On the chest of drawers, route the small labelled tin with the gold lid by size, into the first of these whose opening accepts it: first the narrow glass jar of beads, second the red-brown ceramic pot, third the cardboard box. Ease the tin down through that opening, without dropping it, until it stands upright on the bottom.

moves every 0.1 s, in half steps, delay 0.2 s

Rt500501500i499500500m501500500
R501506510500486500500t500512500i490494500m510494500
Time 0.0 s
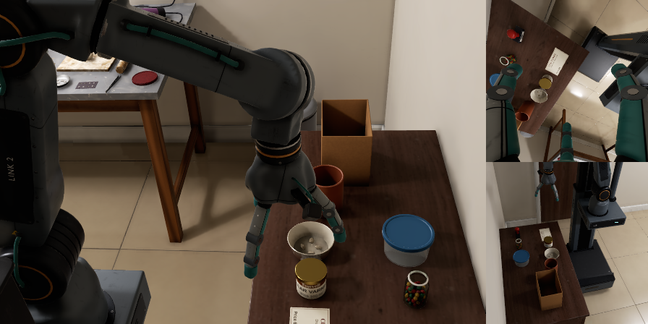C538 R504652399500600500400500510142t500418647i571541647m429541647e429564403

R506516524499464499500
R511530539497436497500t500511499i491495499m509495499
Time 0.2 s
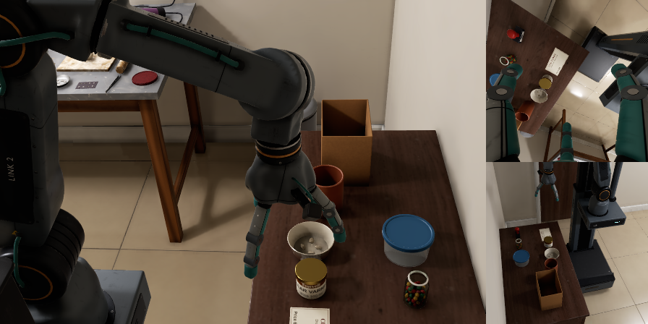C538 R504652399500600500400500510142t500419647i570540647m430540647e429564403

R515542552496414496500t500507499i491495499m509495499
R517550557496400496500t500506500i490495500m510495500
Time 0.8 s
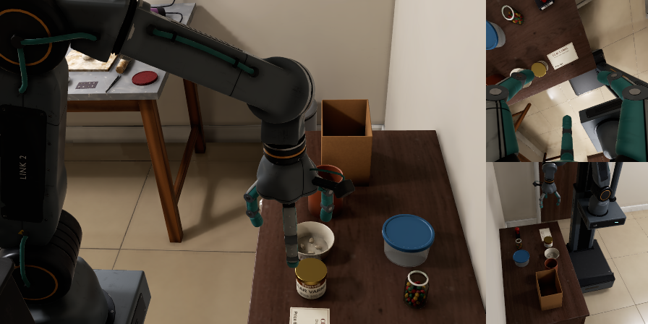C538 R508661410503600498417501444104t500437647i551529647m450529647e434565405

R516562559502388493500t500508500i498498500m502498500
R516564556503388494500t500501501i493496500m507496500
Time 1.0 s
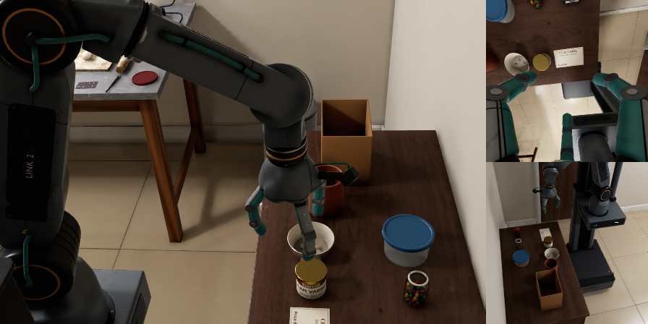C538 R509666416505600499439502421095t500441646i547527647m453527647e437566407

R516566556505388493500t500513499i477487496m523487496
R517566552505388493500t500502500i499500500m501500500
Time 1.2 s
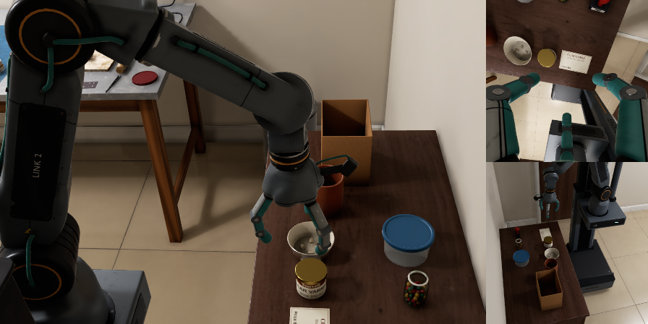C538 R511672421507600501468503405089t500446647i545526647m455526647e440567409

R516568550506388495500t500502499i505503500m495503500
R514570545506386495500t500497500
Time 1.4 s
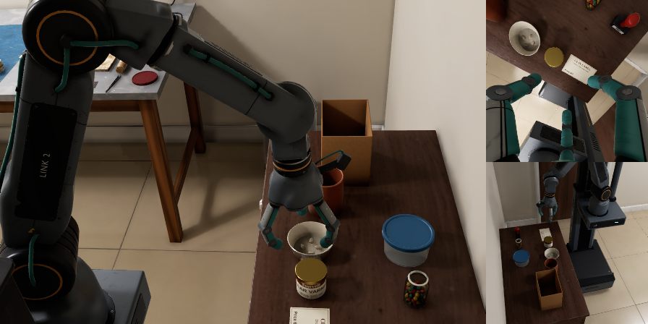C538 R512677425507600504500504400069t500451647i534519645m466519645e444569410

R514574542507386496500
R512572537506392497500
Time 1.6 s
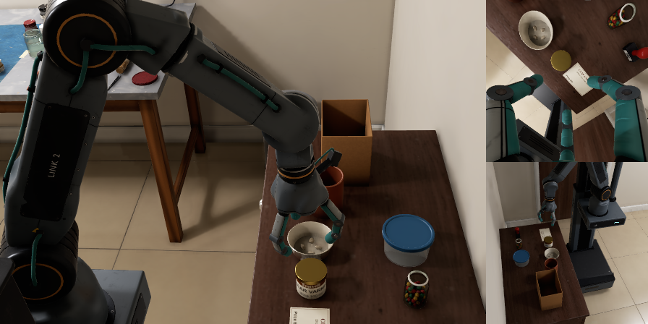C538 R514683429507599508532505405080t500450646i540523646m460523646e448571412

R510570532506400497500
R507560523506414497500
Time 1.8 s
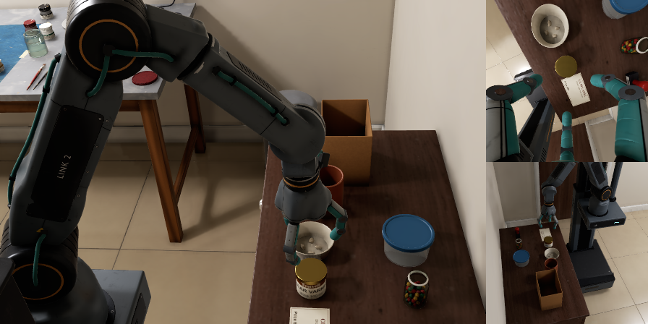C538 R515690433504599511561507421084t500449646i543525646m457525646e454574413

R505552517504428499500
R502536511503450500500
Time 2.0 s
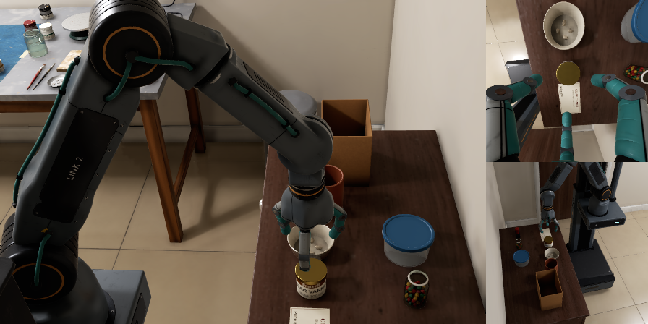C538 R516695436501599514581507441085t500449646i544525646m457525646e459577415

R501518507503472500500
R500504503
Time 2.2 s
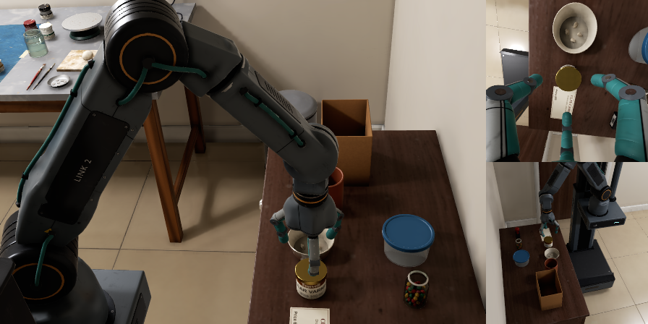C538 R516700437499599515591508459085t500449646i544525646m456525646e463580416

hold
hold
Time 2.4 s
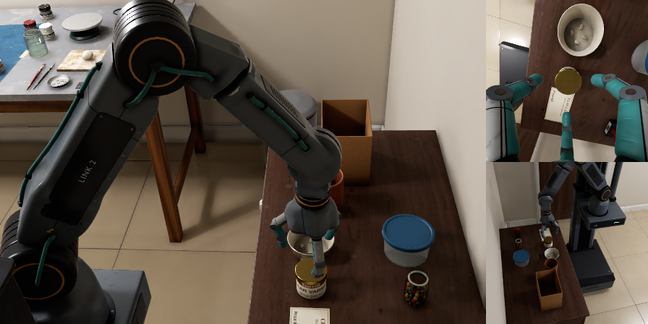C538 R516701437497599515594508466085t500449646i544525646m456525646e466582416

hold
hold
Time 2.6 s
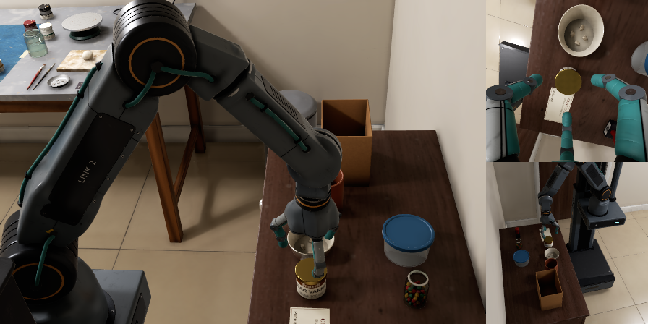C538 R516701437497599516594508466085t500449646i544525646m456525646e466582416

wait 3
R500514500t500501500i499500500m501500500
R501532501t500508499i490494499m510494499
R501552501t500505500i496498500m504498500
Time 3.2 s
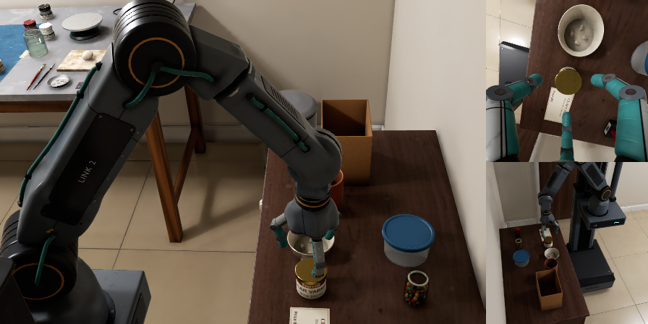C538 R516701437497599516594508466085t500449646i544525646m456525646e466582416

R503558503t500510499i487493499m512493499
R501558501499500499500t500499501i502501501m498501501
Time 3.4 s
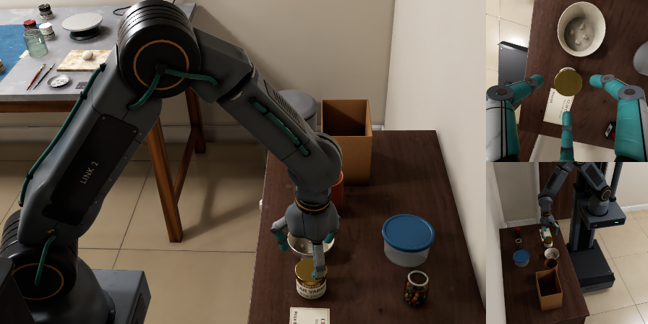C538 R517704437497599516594508466075t500453646i539523646m461523646e467583416

R500552500t500504501i496498501m504498501
R499542501t500504501i497498501m503498501
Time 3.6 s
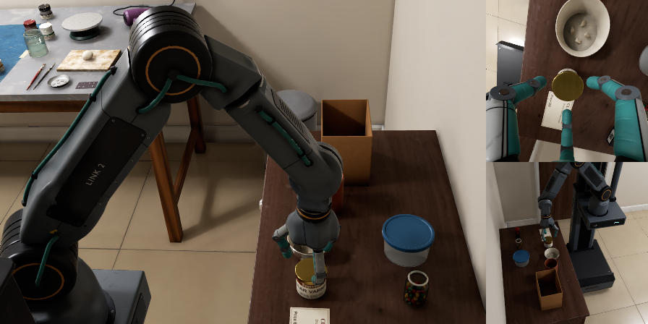C538 R517710438497599516594508466066t500458646i535520646m465520646e470585417

R497532500t500505500i496497500
R499518501t500505500i495497500m505497500
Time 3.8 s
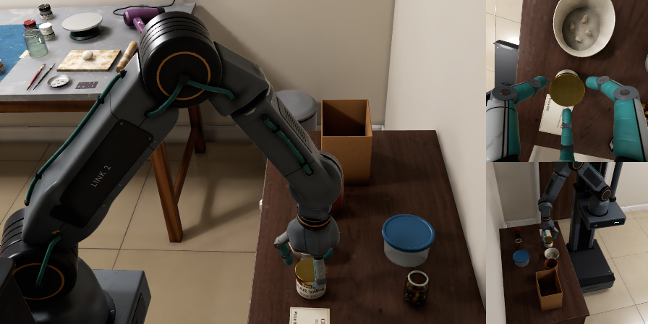C538 R517714438497599515594508466067t500457647i535521647m464521647e473588418

Rt500506500i499500500m500500499
Rt500505499i493496498m506497498
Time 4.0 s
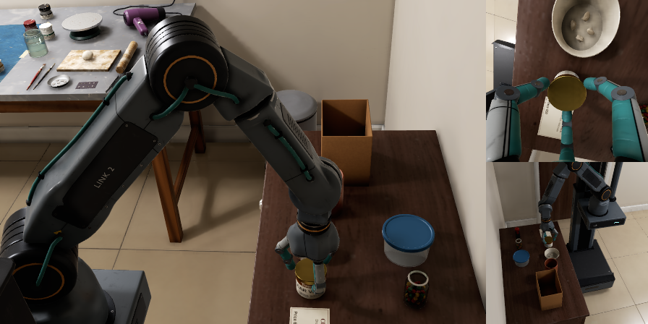C538 R517717438498599515594508466061t500461647i533519647m467519647e475589418

Rt500515495i480488493m519489493
R500500500t500524491i469481485m531482486
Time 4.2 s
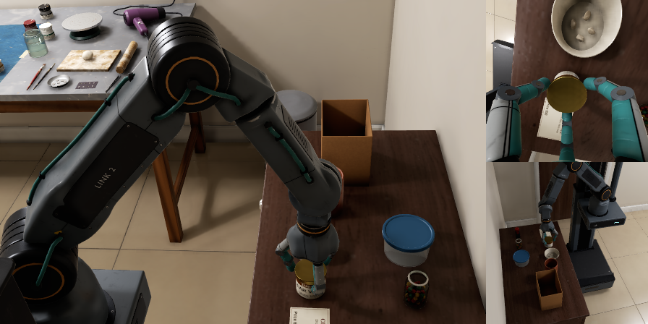C538 R517717438498599515594508466059t500463647i533519647m468519647e475590419

Rt500527489i467479482m532481483
Rm531482484
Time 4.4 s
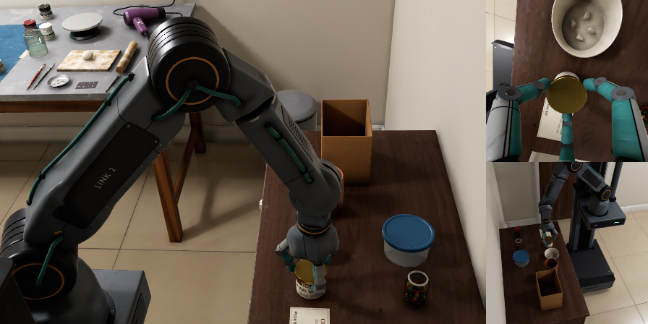C538 R517717438498599515594508466055t500464646i531519646m470518646e475590419

Ri468480483
R499488501500496500500
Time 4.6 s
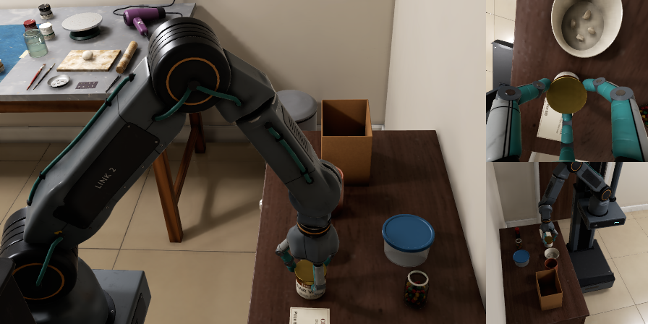C538 R517718438498599515594508466054t500464646i530518646m471517646e475590419

R499472501497490500500
R501450507497482500500
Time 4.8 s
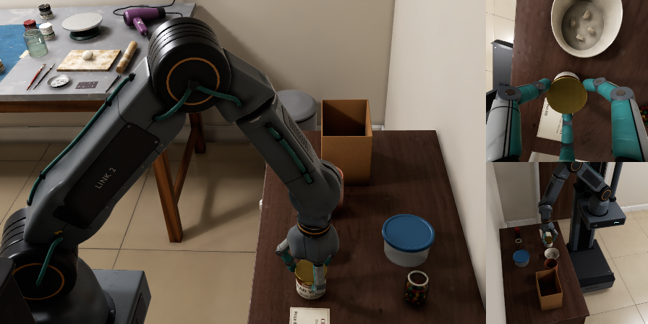C538 R517718438498599515594507466054t500464646i530519646m471518646e475590419

R502430514496474498500
R506414530496468498500
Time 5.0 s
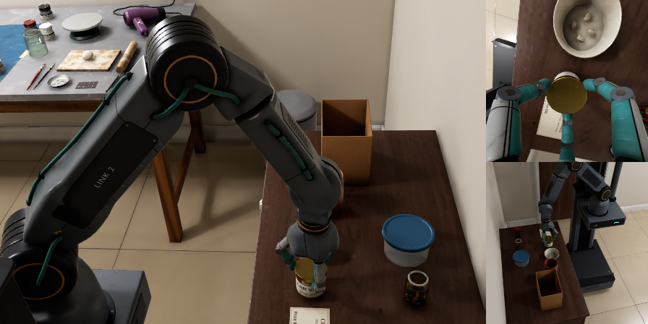C538 R517715438497599515595507469054t500464646i530519646m471518646e475590419

R506406546493462498500
R508408566493458498500
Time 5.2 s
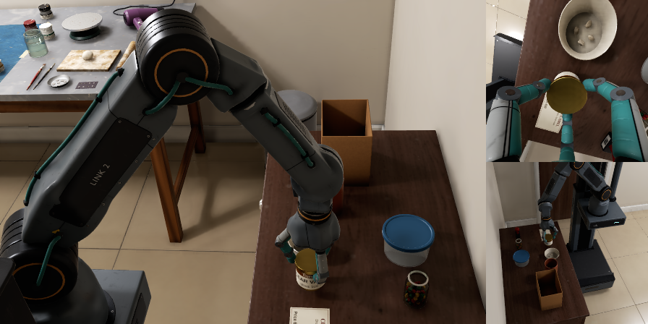C538 R517709439496599513597507476054t500464646i530519646m471518646e472587419

R513414580493456498500i468478483
R515426594494456497500
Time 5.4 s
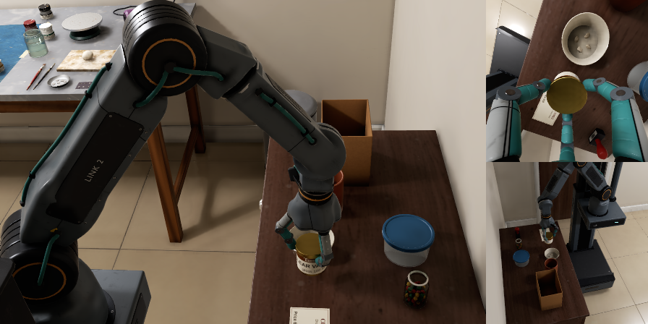C538 R518702443496599511599506487054t500464646i530519646m471518646e468584420

R518438603493456495500
R516450610493454495500
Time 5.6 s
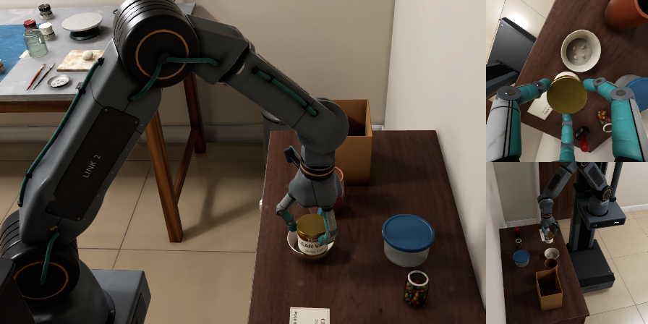C538 R519695449495600508600505500054t500464646i530518646m471518646e465583423

R517462614496454496500
R517474617496456496500
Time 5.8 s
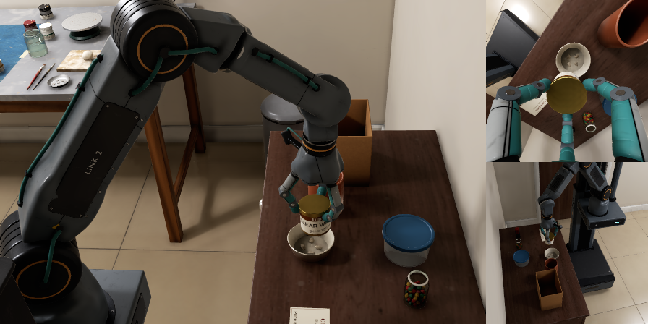C538 R521690458495600506599504513054t500464646i531518646m471518646e464583427

R519484618496456496500
R518492611497458494500
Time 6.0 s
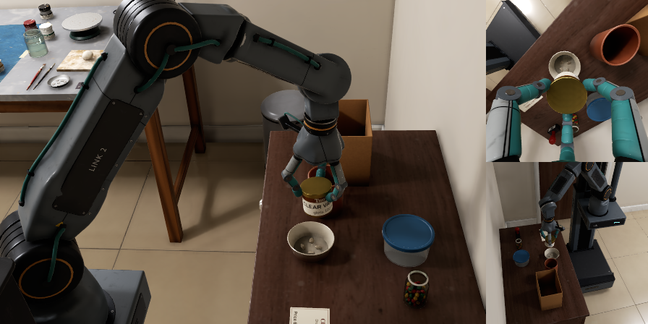C538 R523687468496600503597503526054t500464646i531518646m471518646e464585432

R517500601497462494500
R513504586499468496500
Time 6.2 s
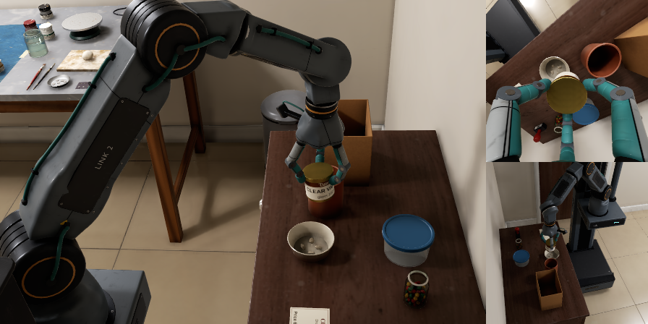C538 R524685477497600501593503538054t500464646i531518646m471518646e465588438

R510506570499474496500
R506504548500482497500
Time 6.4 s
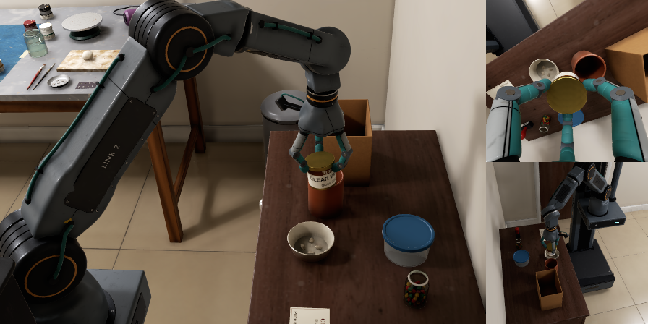C538 R526686486498600500588501548054t500464646i531518646m471518646e467592443

R503502527500490497500
hold
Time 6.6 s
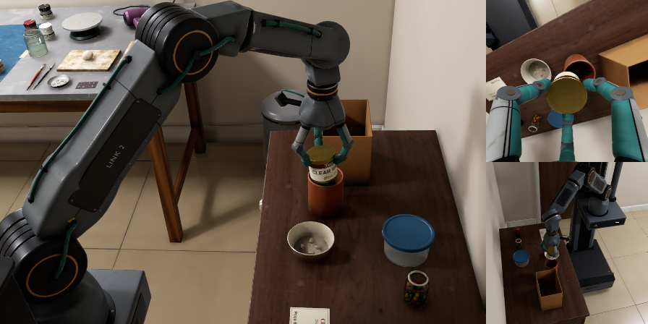C538 R527686492499600500584501554054t500464646i531518646m471518646e468596447

hold
Ri469478483m530481485
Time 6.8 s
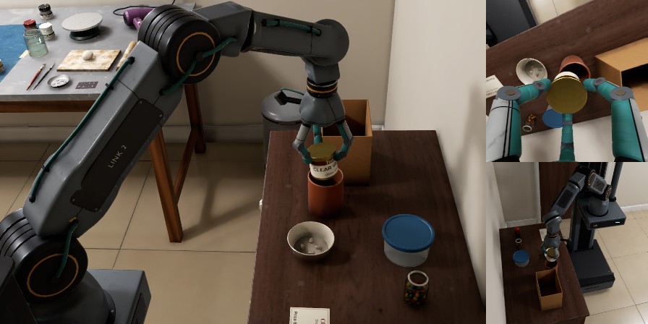C538 R527687494500600499582501557054t500464646i531518646m471518646e468597449

hold
R499498501
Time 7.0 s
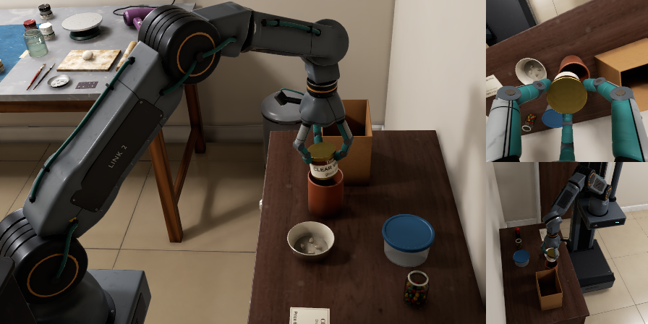C538 R528687494500600500582500557054t500464646i531518646m471518646e468598449

R501502513503500503500
R502508526504500504500
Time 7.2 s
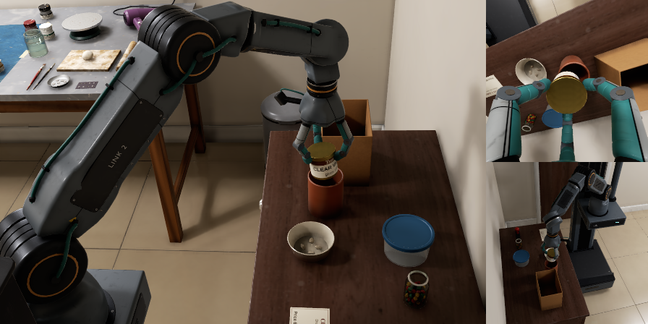C538 R528687494500600500582500557054t500464646i531518646m471517646e468598449

R504524526504500504500
R505538517504500504500
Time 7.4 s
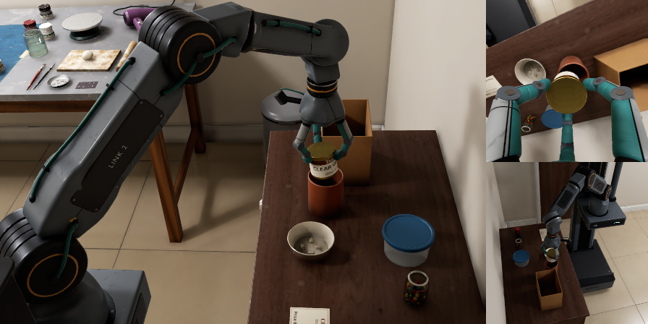C538 R528687495499600500582501557054t500464646i531518646m471517646e469598449

R505546506
R506548500
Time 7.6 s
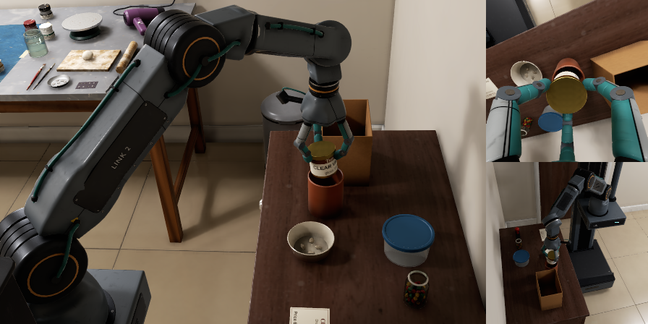C538 R528689497498600501582501557054t500464646i531518646m471517646e470600451

R504546496500500500500
R503542497m529481485
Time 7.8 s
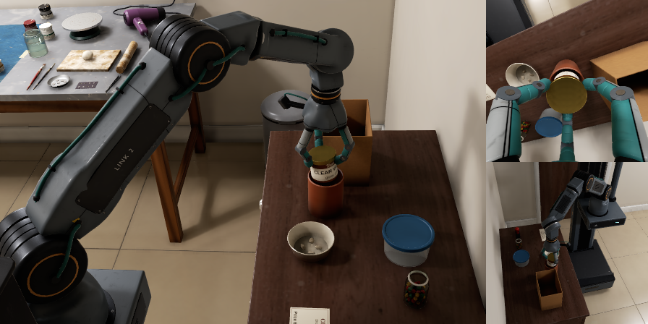C538 R529694498497600502582502557054t500464646i531518646m471517646e472603452

R494532500499500496500
R486518505496500490500
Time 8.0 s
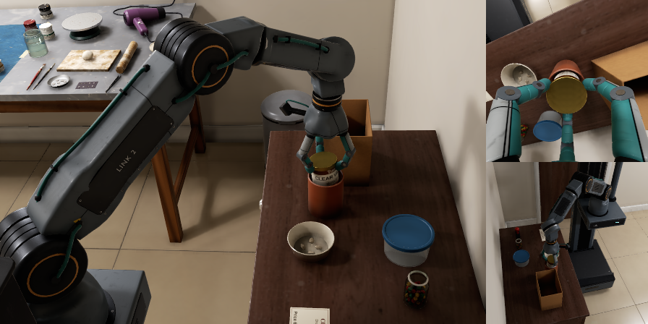C538 R529698498496600502582502557054t500464646i531518646m471517646e473605452

R473506511490500480500
R462498515486502472500
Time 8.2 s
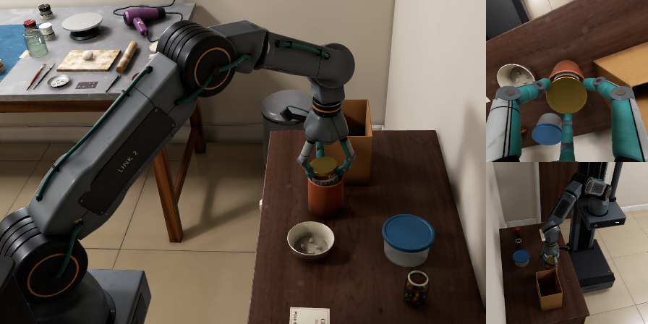C538 R529701498497600502582501557054t500464646i531518646m471517646e473606453

R455494519483502464500
R451496520483500461500
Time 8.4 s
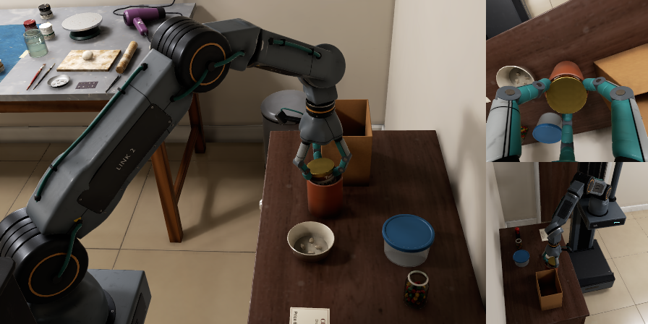C538 R527701499503600499582498557054t500464646i531518646m471517646e471605454

R449496522482500460500
R449500522481500458500
